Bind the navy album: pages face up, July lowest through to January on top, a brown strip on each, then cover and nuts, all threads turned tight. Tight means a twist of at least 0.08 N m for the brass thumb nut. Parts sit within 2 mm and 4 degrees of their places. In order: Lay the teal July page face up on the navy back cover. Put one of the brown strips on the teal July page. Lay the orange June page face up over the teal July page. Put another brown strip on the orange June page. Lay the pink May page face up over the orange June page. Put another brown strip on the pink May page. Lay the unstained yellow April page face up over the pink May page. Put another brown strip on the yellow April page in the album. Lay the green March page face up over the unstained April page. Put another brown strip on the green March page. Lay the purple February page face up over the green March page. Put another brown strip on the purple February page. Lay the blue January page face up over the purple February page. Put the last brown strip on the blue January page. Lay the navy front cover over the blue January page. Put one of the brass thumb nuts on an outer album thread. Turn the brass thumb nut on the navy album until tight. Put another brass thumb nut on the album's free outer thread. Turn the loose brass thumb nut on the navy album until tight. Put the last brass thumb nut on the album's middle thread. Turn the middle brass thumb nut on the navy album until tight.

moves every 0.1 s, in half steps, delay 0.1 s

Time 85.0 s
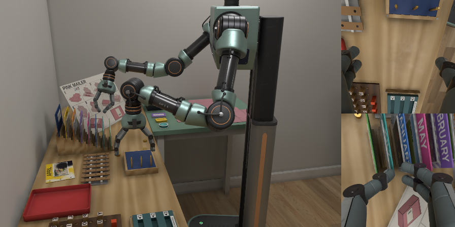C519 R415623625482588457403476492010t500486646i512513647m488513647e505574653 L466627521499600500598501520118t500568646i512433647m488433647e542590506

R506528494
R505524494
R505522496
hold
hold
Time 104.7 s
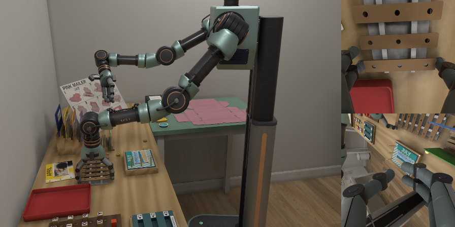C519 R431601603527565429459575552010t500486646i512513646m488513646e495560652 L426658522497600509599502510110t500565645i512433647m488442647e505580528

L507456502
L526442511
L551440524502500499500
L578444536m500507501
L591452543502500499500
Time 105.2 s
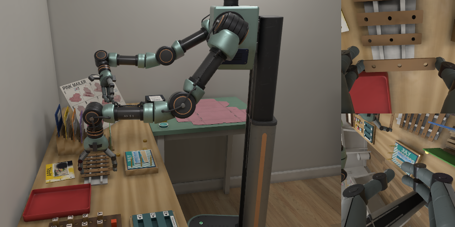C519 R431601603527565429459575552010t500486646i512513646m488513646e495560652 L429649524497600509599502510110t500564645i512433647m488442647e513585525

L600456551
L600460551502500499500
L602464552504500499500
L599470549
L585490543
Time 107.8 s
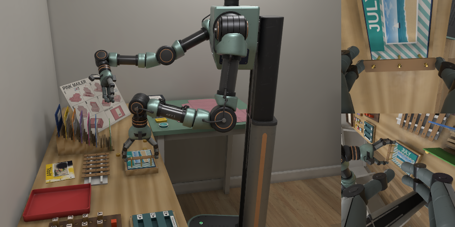C519 R431601603527565429459575552010t500486646i512513646m488513646e495559652 L469646543498599511599501510110t500564645i512433647m488442647e549599529

L503528501
L503526501
L503516501
hold
L503498501500500500500
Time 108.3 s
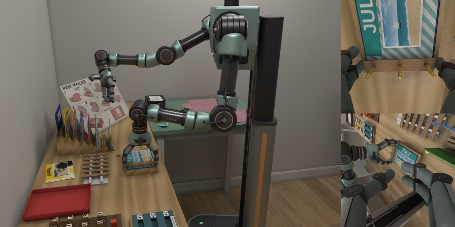C519 R431601603527565429459575552010t500486646i512513646m488513646e495559652 L468652543497599511599501510110t500564645i512433647m488442647e549599530

hold
Lt500497501m500505501
Lt500499500m500502500
Lt500501500i500499500m500499500
Lt500502500i500497500m500498500
Lt500503500i500496500m500497500
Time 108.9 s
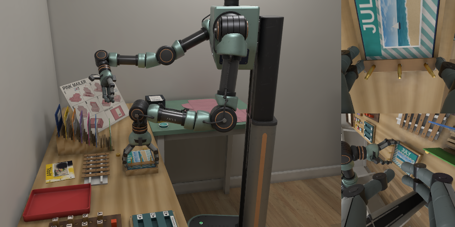C519 R431601603527565429459575552010t500486646i512513646m488513646e495559652 L469652543498599511599501510111t500565645i512433647m488442647e549599530

Li500499500
Lt500502500i500503500m500494500
L502494499i500504500m500494500
L502478499t500500501
L502456499
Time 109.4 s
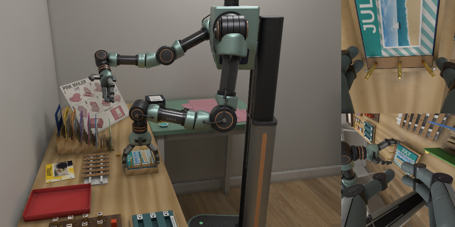C519 R431601603527565429459575552010t500486646i512513646m488513646e495559652 L469652543498599511599501510118t500569645i512433647m488435647e549599530

L503434501
L503422501
L502432499
L500450500
L501474502
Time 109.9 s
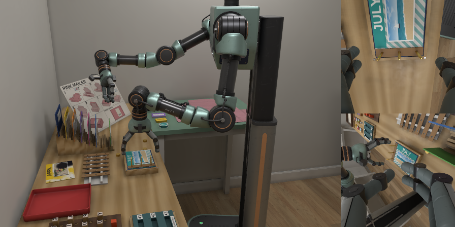C519 R431601603527565429459575552010t500486646i512513646m488513646e495559652 L469637543497599511599502510118t500568646i512433647m488433647e547598527

hold
hold
B501500501
B509504511
B521511529
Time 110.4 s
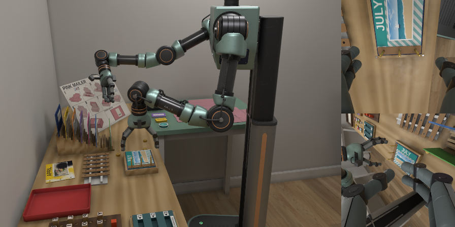C519 R431601603527565429459575552010t500486646i512513646m488513646e495559652 L468634543498599511599501510118t500568646i512433647m488433647e546598527

B534518545
B540520552
B537519548
B526513534
hold
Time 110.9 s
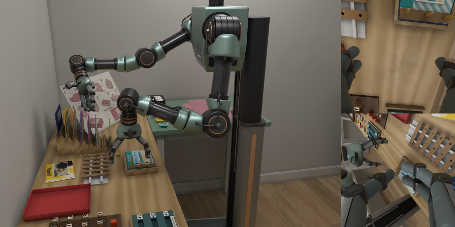C519 R415602574538565434452575546010t500486646i512513646m488513646e472559632 L461635520497599511597501524118t500568646i512433647m488433647e541598516

hold
hold
hold
hold
hold
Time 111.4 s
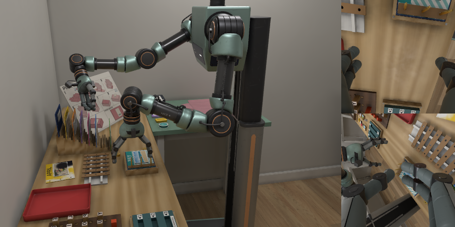C519 R416600571538565434450575544010t500486646i512513646m488513646e470560629 L463633518495599510596502527118t500568646i512433647m488433647e541598514

hold
hold
hold
hold
R495500516505494509500
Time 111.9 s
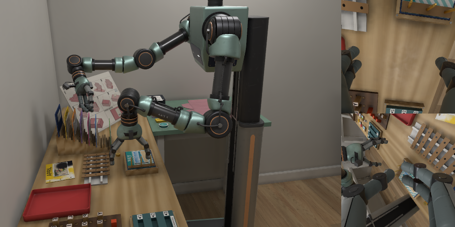C519 R415601569539565435451575545010t500486646i512513646m488513646e469560629 L462634517496599511596501527118t500568646i512433647m488433647e541598513

R482502529510486520500
R472504544516478533500
R469506554519470540500
R465504561523466547500
R465504563524464549500
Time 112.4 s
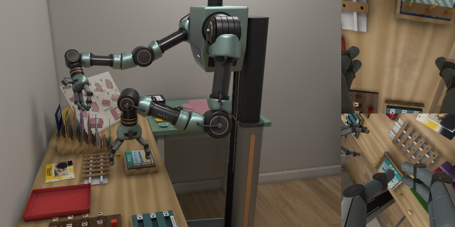C519 R408603579531581450427554541010t500486646i512513646m488513646e467557629 L461634517496599511596501527118t500568646i512433647m488433647e541598514

R467508563526464551500
R465508561526464551500
R465508561524464551500
R465508563524464551500
R465510563526464551500
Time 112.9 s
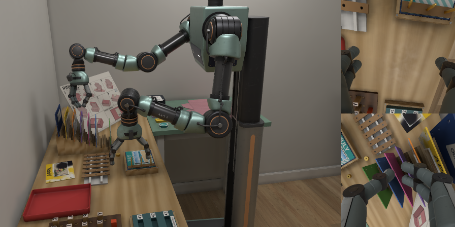C519 R397606596502597475402507520010t500486646i512513646m488513646e472563629 L462634517496599511596501527118t500568646i512433647m488433647e541598514

R465510563526466549500
R466510561522468545500
R470510558521470542500
R476506545516478533500
R485504532512484524500
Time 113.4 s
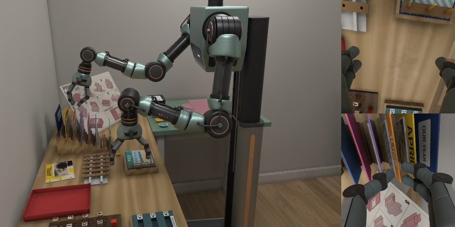C519 R388608610470595490405469491010t500486646i512513646m488513646e481575630 L462634517496599511596501527118t500568646i512433647m488433647e541598514

R493502517
hold
hold
R502498499500500500500
hold
R504512499499500504500
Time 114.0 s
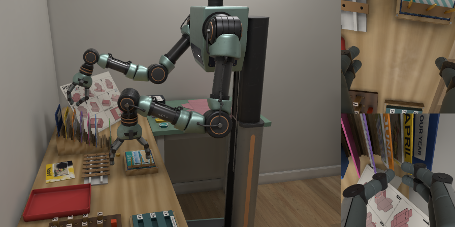C519 R385609615461592492410460482010t500486646i512513646m488513646e484579632 L462634517496599511596501527118t500568646i512433647m488433647e541598514

R505526496500500506500
R506532498499500504500
R504528499499500503500
R502526499
R503522501
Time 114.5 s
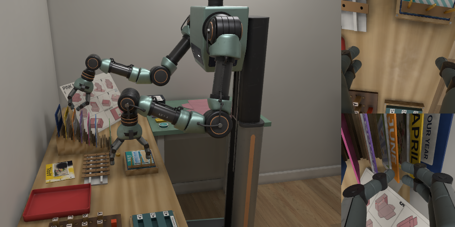C519 R386616614458590492411457482010t500486646i512513646m488513646e487581632 L462634517496599511596501527118t500568646i512433647m488433647e541598514

R503512501
hold
hold
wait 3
R500496500
hold
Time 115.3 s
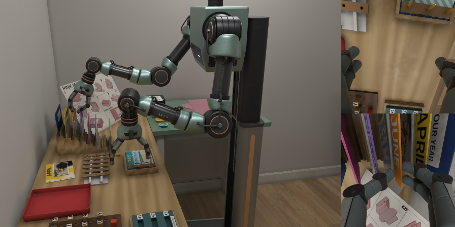C519 R386618614458591492411457482010t500486646i512513646m488513646e487582632 L462634517496599511596501527118t500568646i512433647m488433647e541598514

R500498500
hold
hold
Rt500504500i500496500m500496500
Rt500505500i500495500
Rt500505500m500496500
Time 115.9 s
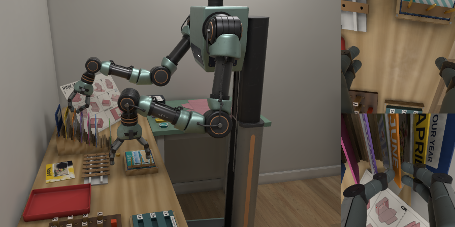C519 R385618614458590492411457482009t500487646i512512647m488512646e487581632 L462634517496599511596501527118t500568646i512433647m488433647e541598514

Rt500505500i500495500m500495500
Rt500501500i500499500m500495500
Rt500502499i500499499m500499499
Rt500509496i500493497m500495497
Rt500517491i500488494m500490494
Rt500520489i500484493m500485493
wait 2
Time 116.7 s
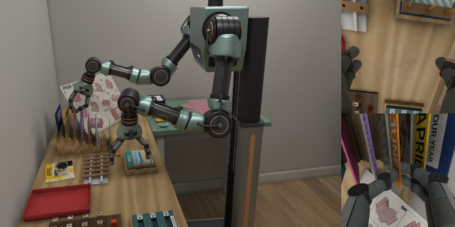C519 R386618614458591492411458482000t500493645i512508646m488508646e487581632 L462634517496599511596501527118t500568646i512433647m488433647e541598514

R501494502501500497500i500485493
R501492502503500495500
R501490502502500493500
R501490502501498491500
R501490502501498489500
R501490502501500489500
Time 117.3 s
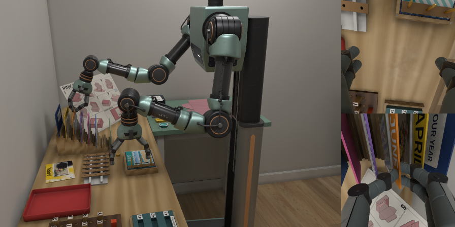C519 R385617614463593493409463481000t500493645i512507646m488508646e484579632 L462634517496599511596501527118t500568646i512433647m488433647e541598514

R500486500503500484500
R500482500504500478500
R498474501502500474500
R499466503494500475500
R502444506475498479500
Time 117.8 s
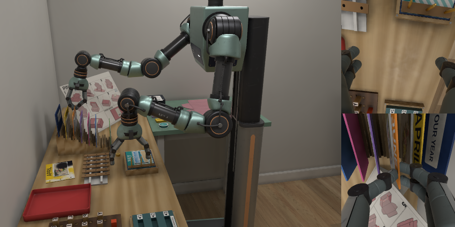C519 R385615614476597495405476481000t500493645i512507646m488507646e475570632 L462634517496599511596501527118t500568646i512433647m488433647e541598514

R505424509455498485500
R504414511446498489500
R504412511446498489500
R505434509457498490500
R502452506469498493500
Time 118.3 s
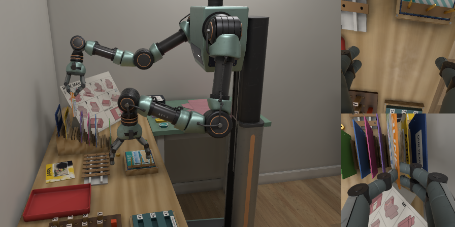C519 R386596614493592462402486485000t500493645i512507646m488507646e467561644 L462634517496599511596501527118t500568646i512433647m488433647e541598513

R502476499
R502490499494500500500
hold
R504498501
hold
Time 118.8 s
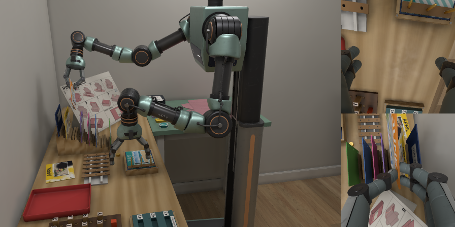C519 R385590615496586449402487486000t500493645i512507646m488507646e465559649 L462634517496599511596501527118t500568646i512433647m488433647e541598514

R506500498501502497500 L499496503501502502500
R514504485501508489500 L486488510500510506500
R524510469502514479500 L469478522502522512500
R537518451502522466500 L450468534504536520500
R547522437503530457500 L436460543504548526500
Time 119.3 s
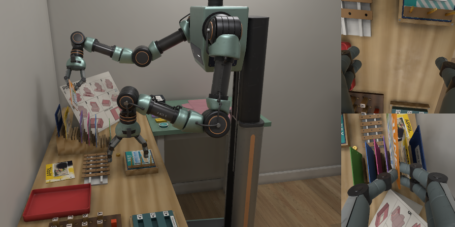C519 R388591612500586449401494491000t500493645i512507646m488507646e466560647 L458632519492599512598505520118t500568646i512433647m488433647e539599516

R553526429504536451500 L429454547503554530500
R557526428502536447500 L427452548504556532500
R559528427502538445500 L426450550506558532500
R557528428504538444500 L424452551506558532500
R555528428504538446500 L425452548504556532500
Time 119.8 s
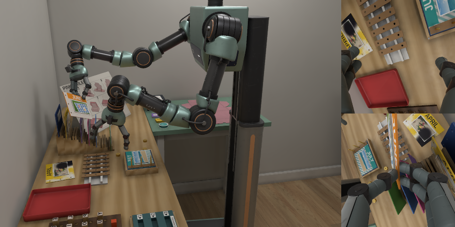C519 R402598593522583448410538522000t500493645i512507646m488507646e467560637 L439621531475594523591531474118t500568646i512433647m488433647e526597524

R555526428502538447500 L425452548504556532500
R556526432501536449500 L429454547505552530500
R551522440503530455500 L436460543504546528500
R540518454502524466500 L449466532503536522500
R530512468501518477500 L465476523502526514500
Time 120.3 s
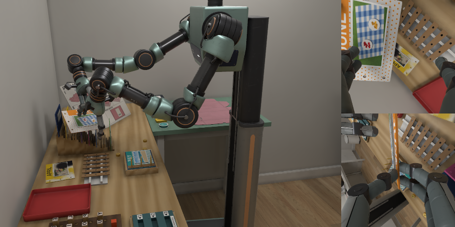C519 R414605577539571441443569545000t500493645i512507646m488507646e469561630 L421610543467586540562551441118t500568646i512433647m488433647e511592527

R518504484500508487500 L483486512502514508500
R509498495
hold
L504498501
hold
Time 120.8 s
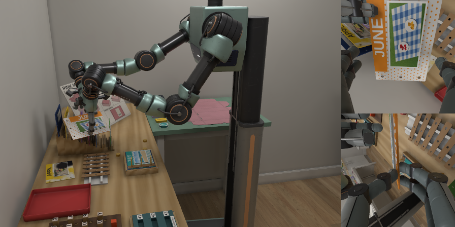C519 R419607570543565438459576551000t500493645i512507646m488507646e471562628 L414606547467582547546557433118t500568646i512433647m488433647e507590528

hold
R503498503
L502500499
hold
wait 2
L500514508499498498500
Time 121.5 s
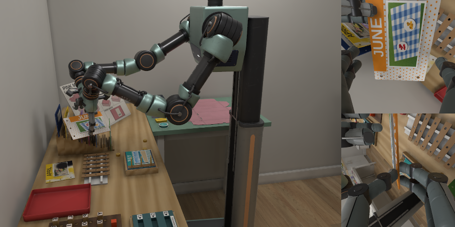C519 R419607571543566438459575551000t500493645i512507646m488507646e471562628 L414606547467582547547557433118t500568646i512433647m488433647e507590527

Rt500517491i500485492 L497532516499496496500
L495536518501496496500
L494526514
L497514509
hold
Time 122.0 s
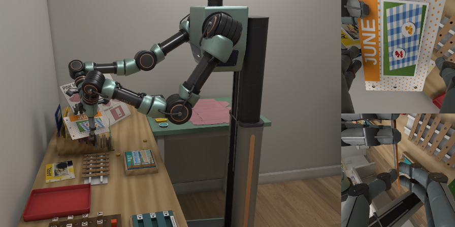C519 R419607571543566438459575551000t500493645i512506646m488507645e471562628 L413613550468583546550556434118t500568646i512433647m488433647e507590531

hold
hold
Lt500495500i500507500m500508500
Li500510500m500510500
Lt500495500i500504500m500504500
Li500498500m500504500
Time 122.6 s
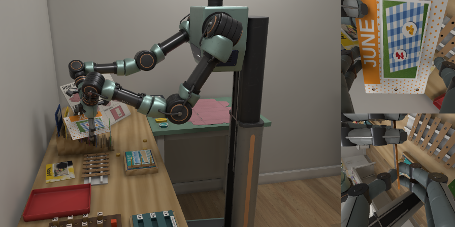C519 R419607571543566438459575551000t500492645i512506646m488507645e471562628 L413614550468583546550556434109t500565646i512439647m488439647e507590531

Lt500499501i500501500m500501500
Lt500496502i500505501m500505501
Lt500492502i500508501m500507501
hold
Lt500493500i500507500m500507500
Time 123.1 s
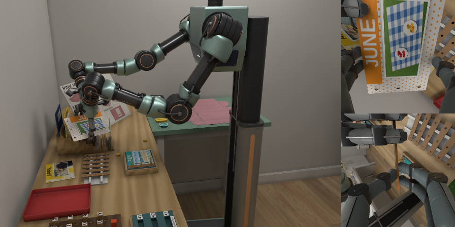C519 R419607571543566438459575551000t500492645i512506646m488506645e471561628 L413614550468583546550556434103t500561647i512441647m488442647e507590531

Lt500495500i500506500m500506500
R503496503 Lt500496499i500506500m500506500
Rt500519490i500486494m500488495 Lt500495499i500507500m500506500
Lt500497499
Lt500500499i500503500m500502500
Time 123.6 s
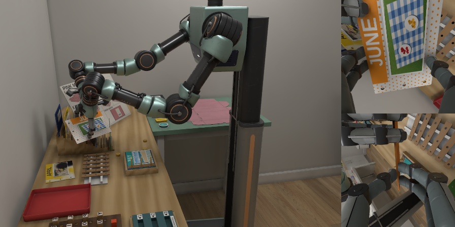C519 R419607571543566438459575551000t500492645i512506646m488506645e471562628 L413614550468583546550556434087t500552647i512446647m488449647e507590531

Lt500508500i500496500m500493500
Lt500513500i500488500m500485500
Lt500515499i500486499m500484499
Lt500511499i500488499
R504498501500502500500 Li500495499
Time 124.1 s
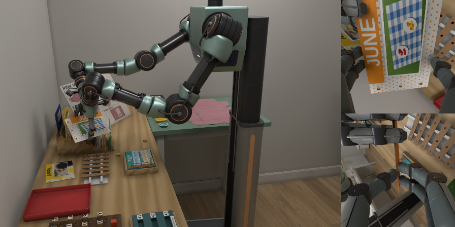C519 R419607571543566438459575551000t500492645i512506646m488506645e471562628 L413614550468583546550556434107t500563646i512438647m488439647e507590531

hold
hold
Lm500499500
Lt500499500
L503492497
L508484493
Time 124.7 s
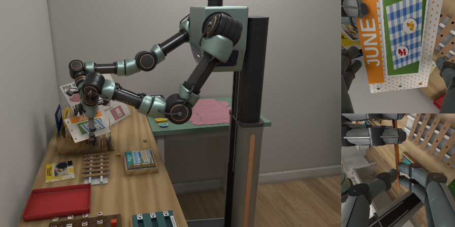C519 R419607571543566438459575552000t500492645i512506646m488506645e471562628 L413614550468583546550556434118t500569645i512433646m488433646e507590531

L512476490
L511476488
L508482491
L505490496
hold
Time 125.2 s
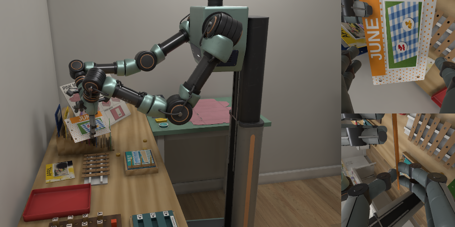C519 R419607571543566438459575552000t500492645i512506646m488506645e471562628 L415609548468583546550556434118t500568646i512433646m488433646e508590529

hold
hold
L503504503508496504500
L505512503515494508500
L504522505518492511500
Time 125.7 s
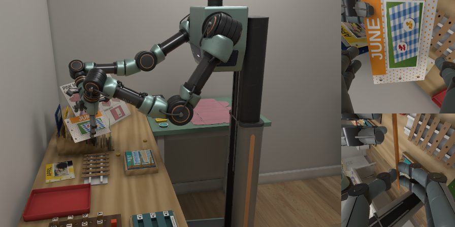C519 R419607571543566438459575551000t500492645i512506646m488506645e471562628 L415610548465580548550559437118t500568646i512433646m488433646e508590528

L500524508516492510500
L498524513511496507500
L494516514
L495510510
L499500504
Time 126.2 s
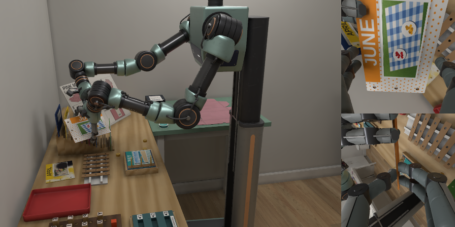C519 R419607571543566438459575552000t500492645i512506646m488506645e471562628 L414615551459573554548568444118t500568646i512433646m488433646e514593527

Rt500519489m500489495
hold
L503498501t500496500i500505500m500505500
Lt500495500i500506500m500506500
Lm500506500
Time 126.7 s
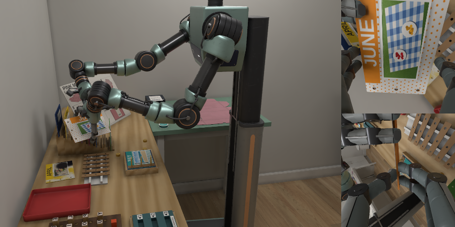C519 R419607571543566438459575552000t500492645i512506646m488506645e471562628 L414616551459573554548568444113t500566646i512435646m488435646e514593527

Lt500497500i500505500m500506500
Lt500501500i500502500m500502500
Lt500498501i500504501m500503501
Lt500493502i500506501m500505501
Lt500491502m500506501
Lt500490501i500508501m500508501
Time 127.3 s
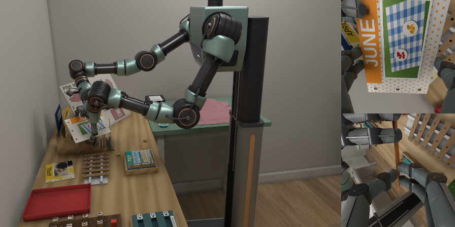C519 R419607571543566438459575552000t500492645i512506646m488506645e471562628 L413615551459573554548568444107t500563646i512440646m488440646e514593527

Lt500490501i500509501m500509501
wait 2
Rt500515492i500490495m500492497
Rt500505498i500496499m500497499
Rt500499500i500501500m500501500
Rt500498500i500502500m500502500
Rt500497500i500503500m500503500
Rt500497500i500504500m500504500
Rt500497500
hold
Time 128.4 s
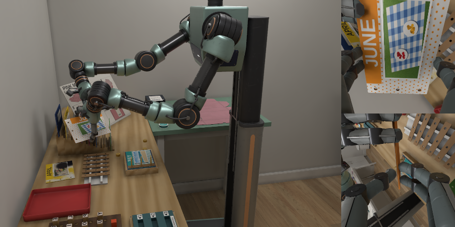C519 R419607571543566438459575551004t500488646i512509646m488510646e471562628 L413616551459573554548568444105t500563646i512440646m488441646e514593527

Ri500502500
Ri500502500
R505496503t500499500m500501501 L504498499
R500490508 L513502494
R496486514 L526502490
R493480517 L540492494
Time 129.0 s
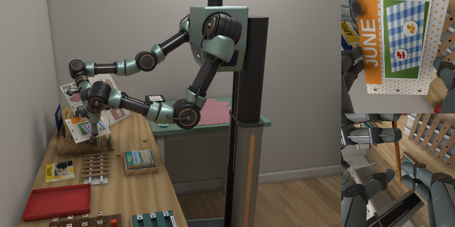C519 R419607571543566438459575551010t500486646i512513646m488513646e471562629 L414616550459574554548568444105t500563646i512440646m488441646e515594527

R491478519 L551480501
R493478517 L545478505
R498484513 L533482504
R500492508 L518490503
R501496504
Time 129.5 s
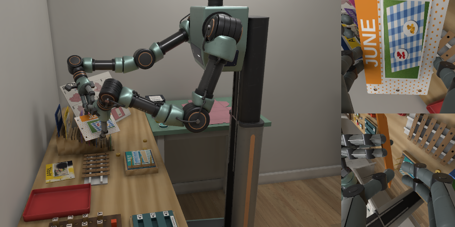C519 R416602575543566438459575551010t500486646i512513647m488513647e469560631 L424613550459573554548568444105t500563646i512440646m488441646e523597525

hold
hold
hold
hold
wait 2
R504498501
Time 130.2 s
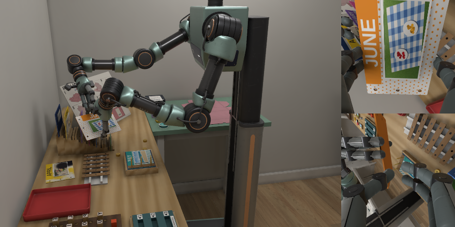C519 R416602575543566438459575551010t500486646i512513647m488513647e469560631 L425612550459573554548568444105t500563646i512440646m488441646e523597525

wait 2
B500500495
B501499482
B502498464
B503496448
B503495440
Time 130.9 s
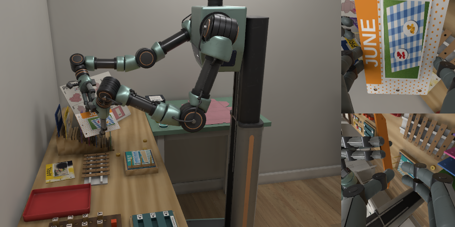C519 R415602585538566435463575554010t500486646i512513647m488513647e470560636 L422612559463573557544568441105t500563646i512440646m488441646e520597527

B503495437
R505496503 B502496445
B501497458
B500499476
hold
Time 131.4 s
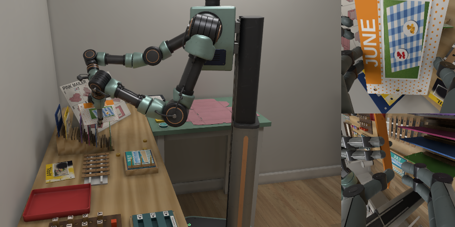C519 R414602616525565429474576560010t500486646i512513647m488513647e479560655 L416612589474574562532568434105t500563646i512440646m488441646e506597539

hold
hold
hold
hold
hold
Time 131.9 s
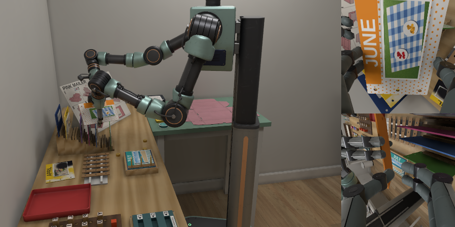C519 R414602615525566429474575560010t500486646i512513647m488513647e480560655 L416613588474573563532568434105t500563646i512440646m488441646e505597539

hold
hold
R504498499501498502500 L506500498500498500500
R499502503501494510500 L518506490496490495500
R495506506500486521500 L534512481494480487500
